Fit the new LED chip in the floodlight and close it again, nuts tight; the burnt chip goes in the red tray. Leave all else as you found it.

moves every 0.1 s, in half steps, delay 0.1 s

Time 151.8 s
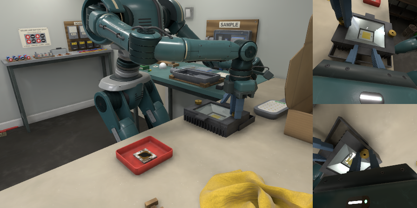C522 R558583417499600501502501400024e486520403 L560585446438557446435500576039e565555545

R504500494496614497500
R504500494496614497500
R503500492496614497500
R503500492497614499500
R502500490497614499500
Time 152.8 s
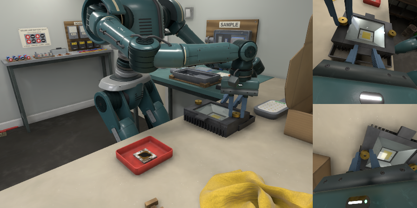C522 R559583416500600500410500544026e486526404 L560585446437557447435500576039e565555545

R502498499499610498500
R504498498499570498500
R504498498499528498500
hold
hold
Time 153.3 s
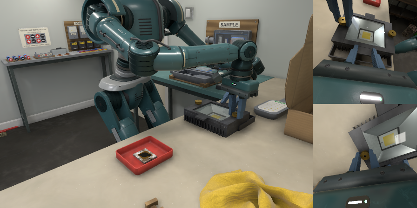C522 R558583417500600501452499588025e485528405 L560585446437557447435500576039e565555545

R504498498499504498515 L498502501502500499517
hold
hold
L498500501
R500498500 L501498502499500498514
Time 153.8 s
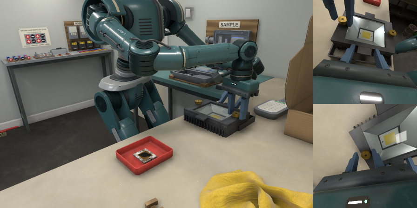C522 R559583416500600500453500588040e485528405 L560585446438557447435500576056e565555545

R500478500 L514486513
R500456500499496498530 L528470524500500500500
R502450499493474490500 L538454530
R501456497487448480500 L535444529
R494456501478424471500 L529434526
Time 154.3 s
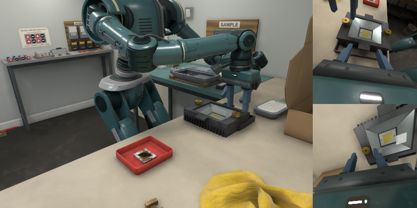C522 R559575416506600497443506582054e484525403 L566578451438558447435500576070e568553548

R483452506467410467500 L522434520
R472454512459408469500 L516442514
R468460512459418472500 L512460510
R474468511465436480500 L505480504
R482478509473458487500
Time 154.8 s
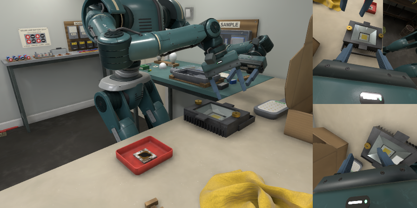C522 R553563418540590483410542513070e468521393 L570564455438558447435500576070e573547551

R492490506486478494500
R496498502
hold
hold
hold
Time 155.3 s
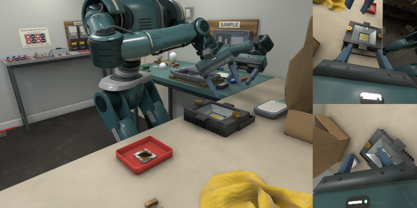C522 R552561419546587481411546496070e463520391 L570564456438557447435500576070e573547551

hold
hold
hold
hold
hold
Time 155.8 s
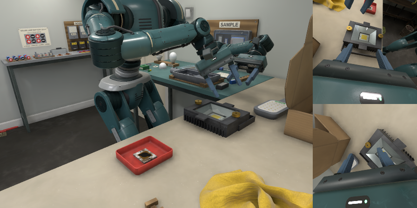C522 R552561419546587481411546496070e463520391 L570564456438557447435500576070e573547551

done
